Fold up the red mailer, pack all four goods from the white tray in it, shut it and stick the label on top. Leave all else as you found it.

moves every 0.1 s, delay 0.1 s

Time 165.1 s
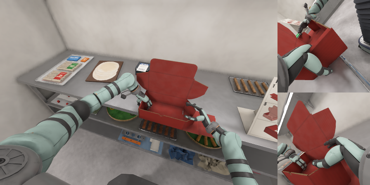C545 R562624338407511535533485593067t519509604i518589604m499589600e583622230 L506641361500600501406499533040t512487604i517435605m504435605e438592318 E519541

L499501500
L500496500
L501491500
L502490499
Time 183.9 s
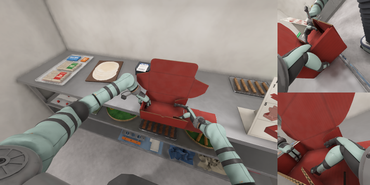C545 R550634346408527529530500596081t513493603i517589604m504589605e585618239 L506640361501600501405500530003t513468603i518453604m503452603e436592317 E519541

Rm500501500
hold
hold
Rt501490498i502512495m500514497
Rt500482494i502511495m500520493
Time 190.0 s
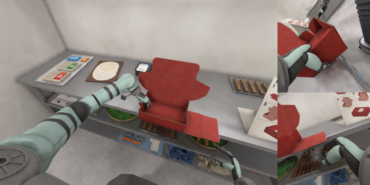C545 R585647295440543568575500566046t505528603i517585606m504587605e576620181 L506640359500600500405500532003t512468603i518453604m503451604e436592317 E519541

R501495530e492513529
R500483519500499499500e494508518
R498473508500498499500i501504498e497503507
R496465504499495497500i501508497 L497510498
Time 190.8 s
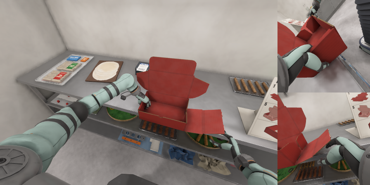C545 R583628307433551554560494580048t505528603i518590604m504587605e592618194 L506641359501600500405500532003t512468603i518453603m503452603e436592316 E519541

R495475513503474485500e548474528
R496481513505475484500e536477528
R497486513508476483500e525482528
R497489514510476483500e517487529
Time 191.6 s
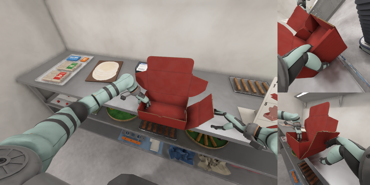C545 R580617317438576520487465593050t505528603i518594602m504587605e611606216 L505641359501600500405500532003t512468603i518453603m503452603e435592316 E519541

R496494513511478487500
R497496508507487492500
R499498502
hold
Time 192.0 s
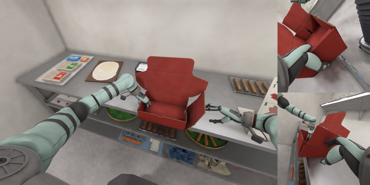C545 R579615321447584515454457578050t505528603i518594602m504587605e611603227 L505641359500600500405500532003t512468603i518453603m503452603e435592316 E519541

hold
R493499509505489495500
R487499518511479491500
R484501521514476490500i500504498
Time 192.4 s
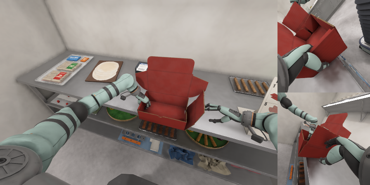C545 R578615324450585514443455569050t505528603i518594602m504587605e610602235 L505641359500600501405500532003t512468603i518453603m503452603e435592316 E519541

R483504520514478491500i500504498
R482506518512481492500
R482507516508485491500
R483508513502491487500
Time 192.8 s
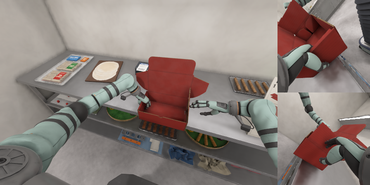C545 R571617332456588516420453538051t505528603i518597601m504587605e604599249 L505641359500600501405500532003t512468603i518453603m503452603e435592316 E519541

R483508510497496484500m499501501
R482509509494499483500i500502499m499507501
R483510507493500483500m498509501
R487512505494500484500m498509500
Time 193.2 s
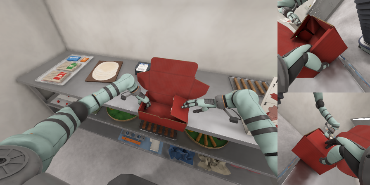C545 R565622336476597509410474534052t505528603i518597601m503587605e602595257 L505641359499600501405498532003t512469603i518454603m503452603e435592316 E519541

R491513503495501486500
R495514502496501488500m500499500
R497515501496500490500m502493500
R497517501497500493500
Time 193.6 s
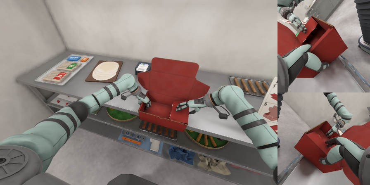C545 R563628337495600502407494535056t505528603i518598600m502593605e600593260 L505641359498600501405498532003t512469603i518454603m503453603e435592316 E519541

R498516501498500496500
R499509500
R499503500500500499500
Rm500497500
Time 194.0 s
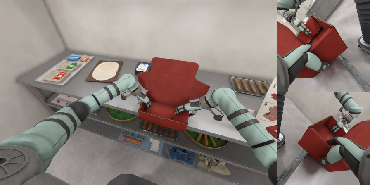C545 R563633337500600500406500535053t505528603i518598600m504589604e599594261 L506641359498600501405498532003t512469603i518454603m503452603e435592316 E519541

Rm500496500
Rm501496500
hold
Rm501496500
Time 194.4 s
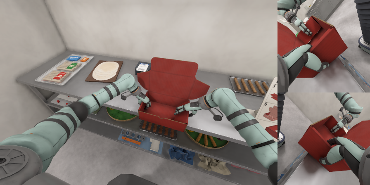C545 R562633337500600500406500535053t505528603i518598600m504587604e599594261 L506641359499600501405498532003t512469603i518454603m503452603e435592316 E519541

Rt500502500i500499500m499495501
Ri500492503m499486501
Ri500484506
R500499500i501480506m500489501
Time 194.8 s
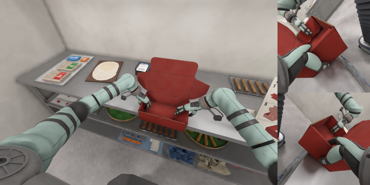C545 R562633337500600500406500535045t505529603i518592603m504582605e599594260 L506641359499600501405499532003t512469603i518454603m503452603e435592316 E519541

Ri502479504
Rt501501500i501479502
Ri501479500m500496500
Ri500479499
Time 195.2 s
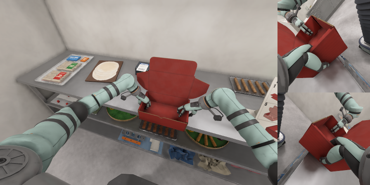C545 R563633337500600500406500535028t505529603i520567609m504574605e599594260 L506641359500600501405500532003t512469603i518454603m503452603e435592316 E519541

Rt502501500i499479498
Rt504503499i498480497
Rt505506498
Rt506508497
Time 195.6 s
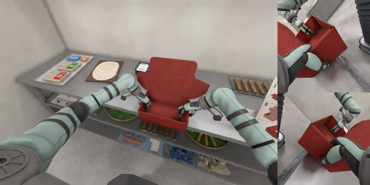C545 R562633337500600500407500536027t506527604i521562609m504572605e599594260 L506640358500600501405500532003t512468603i518453603m503452603e435592316 E519541

Rt507511496
Rt506502500i497481497m500497500
Rt505497501m500495500
Rm500495500
Rm500495500
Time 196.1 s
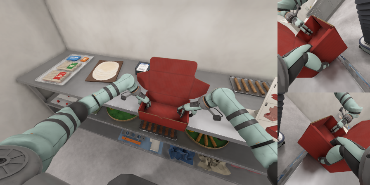C545 R562633337500600500407500536027t512525604i520561609m504569605e599594260 L506640358500600501405500532003t512468603i518453603m503452603e436592316 E519541

Rt501498500m500495500
Rm500495500
Rm500495500
Rt500499500m500495500
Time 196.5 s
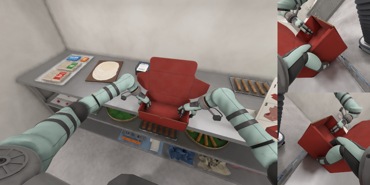C545 R562633337500600500407500536026t513523604i519560609m504564605e599594260 L506640358500600501405500532003t512468603i518453603m503452603e436592316 E519541

Rt500499500m500495500
Rt500505499i498477495m500498499
Rt502520493i497467490m500493497
Rt504532485i495459483m500489495
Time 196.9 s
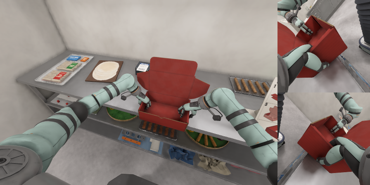C545 R562633337500600500406500535023t513524604i520559609m504560605e599594260 L506640358500600501405500532003t512468603i518453603m503452603e436592316 E519541

Rt504534482i495456480m500487495
hold
Rt504528484i496470483
R500501500m500498500
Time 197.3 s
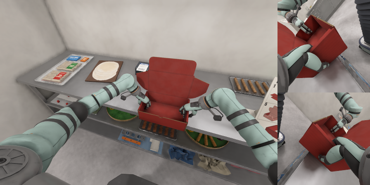C545 R562633337500600500407500536003t513532602i519547607m504550601e599594260 L505641359500600501405500532003t512468603i518453603m503452603e435592316 E519541

R501503500
R501504500
R500504500
R500504500
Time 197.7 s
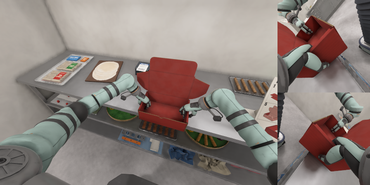C545 R563635337500600500407500536004t513532602i519547607m504550602e598595260 L506641359499600501405499532003t512469603i518454603m503452603e435592316 E519541

R500504501500500500500
Rm500497499
hold
hold
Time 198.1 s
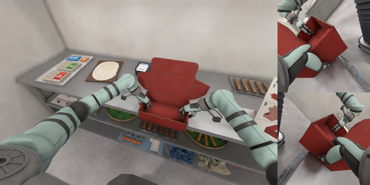C545 R563636337500600500407499536004t513532602i519547607m503549602e598595260 L506641359498600501405498532003t512469603i518454603m503452603e435592316 E519541

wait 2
R499506500t501515493i498483493m500498499
R499512500t500501500i500499500m500499500
R499513500t500499500i499501500m500501500
R499514500t500499500i498502500m500502500
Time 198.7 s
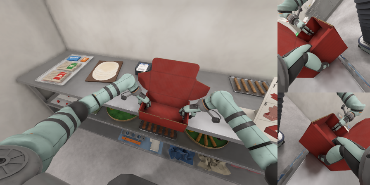C545 R563638337499600500407499536006t513531602i521548607m503549602e597597260 L506641359498600502405497532003t512469603i518454603m503452603e435592317 E519541

R499510501t500499500i499502500m500503500
R499510500t500499499i500505500
R500510500m500501500
R500509500i500506500m500498500
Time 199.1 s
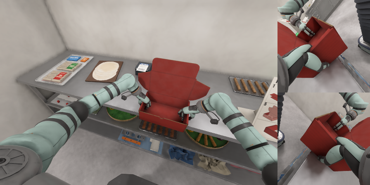C545 R563641338500600501407499536009t513528603i519548607m503552602e596597261 L506641359498600502405497532003t512469603i518454603m503452603e436592317 E519541

Ri500503500m500496500
Ri500502500m500495500
Rt500501500
Ri500502500
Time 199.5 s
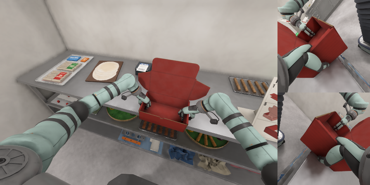C545 R563641338500600501407499536008t513528602i518548607m503548602e596597261 L506641359498600502405497532003t512469603i518454603m503452603e436592317 E519541

Rt500495502i500494498m500506503
Rt500502501i499487496m500503502
Rt502517495i498478491m500498500
Rt504531486i496472485m501490496
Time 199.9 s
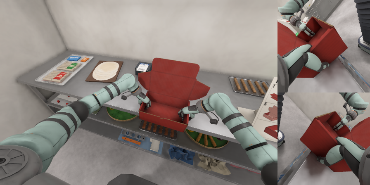C545 R562641338499600501407499536008t513527603i518544606m503551604e596597261 L506641359498600502405497532003t512469603i518454603m503452603e436592317 E519541

Rt504533483i496471483
Rt505533482i496470482m500492497
hold
hold
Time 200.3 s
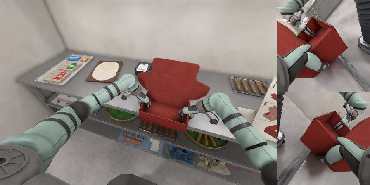C545 R562641338500600501407499536003t513529603i518544606m503545602e596597261 L506641359498600502405497532003t512469603i518454603m503452603e436592317 E519541

Rm501494497
hold
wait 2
Lt503481492i499510496m500504498
Lt500499500i500501500m500501500
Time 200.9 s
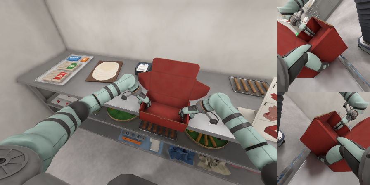C545 R562641338500600501407499536003t513529603i518544606m504545603e596597261 L506641359498600502405497532004t512469603i518454603m503452603e436592317 E519541

Lt500501500i500499500m500499500
Lt500501500i500498500m500498500
Lt500501499i500498500m500497500
Li500498500
hold
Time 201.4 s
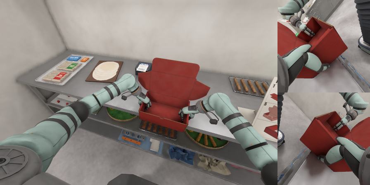C545 R562641338500600501407499536003t513529603i518544606m504545603e596597261 L506641359498600501405498532009t512472604i518452604m503451603e436592317 E519541

Lt501499500m500501500
L495509500i500501500
L495510500t501498500i500502500
Lt501498499m500501500
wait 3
Rt503526489i496477488m500495498 Lt501497499
Rt501509497i499492497m500498499
Rt500499500i500501500m500501500 Lt502500501i500496501m500496502
Rt500499500m500501500 Lt501497500i500499501m500498502
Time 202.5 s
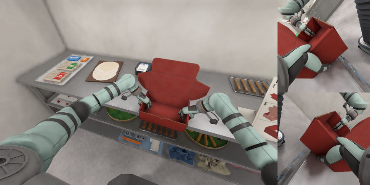C545 R562641338500600501407499536005t513528603i519545606m504546603e596597261 L506641359498600501405498532009t512473603i518452604m503451603e436592317 E519541

Rt500498500i499501500m500502500 Lt501493499i500502500m501500501
Rt500498500i499502500m500502500 Lt500501501i500497501m500498501
Rt500496500i500504500m500504500 Lt500503501
Ri500504500
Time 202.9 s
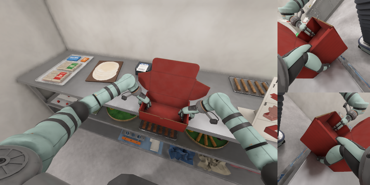C545 R562641338500600500407500536009t513526604i518547606m504548603e596597261 L506641359498600501405498532011t512473604i518450605m503449605e436592317 E519541

Rt500499500i500504500m500501500 Lm500499500
Rt500502500i500504500m500498500
Lt500499500
Lt500499500
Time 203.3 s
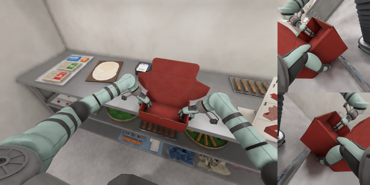C545 R562641338500600500407500536012t513525604i518550606m504549603e596597261 L506641359498600501405498532016t512475605i518447605m503447605e436592317 E519541

Ri500502501
R501506499 L495508501
R501505499i500501501 L495506501
R501503500 L496504501
R500502501 L496503502
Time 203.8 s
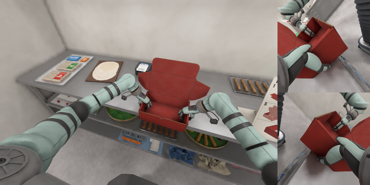C545 R563641338500600500407500536011t513526604i518551606m504548603e596597261 L506641359498600501405498532015t513474605i518447605m503447605e436592317 E519541

R499502508 L496503508
R499502516500499500500i500499500 L495503515
R499502519 L495503519499501498500
R499502520 L495503520
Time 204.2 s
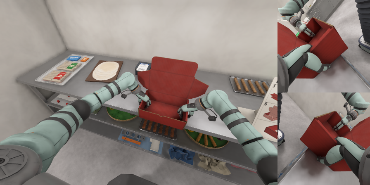C545 R562641342501600500406501535011t513526604i518551607m504548603e594595264 L506640363499600501405499532015t513474605i518447605m503447605e438591317 E519541

R500502520500499501500 L495503519
R500502520i500499500 L495503519
R500502520 L495503519
R500502519500499500500 L495503517
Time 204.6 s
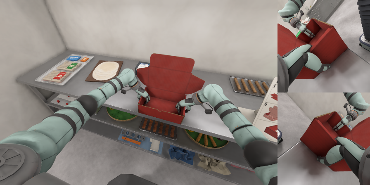C545 R562641352500600500406500534011t513526604i518550607m504549603e584587276 L505640372500600501406499533015t512474605i518447605m503447605e448585321 E519541

R500502511 L495503510
L496503504
R501502499
hold
